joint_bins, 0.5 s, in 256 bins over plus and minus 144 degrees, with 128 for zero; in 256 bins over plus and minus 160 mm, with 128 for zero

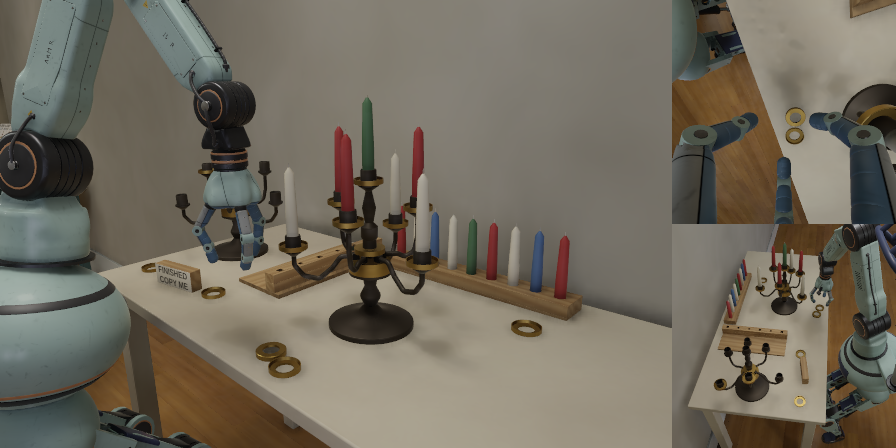R joints 73 10 132 16 37 -26, 81 -330 893, 0 1 -100, 49 -87 -1, 67, tips 0 -41 147, 36 20 147, -36 21 147. Torso joints 204. Base. Camera -542 -919 1172, 82 51 -26, 52 -85 -3

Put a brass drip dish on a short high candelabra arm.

132 146 118 131 122 121 120 128 128 128 128 128 128 128 128 128 128 128 128 128
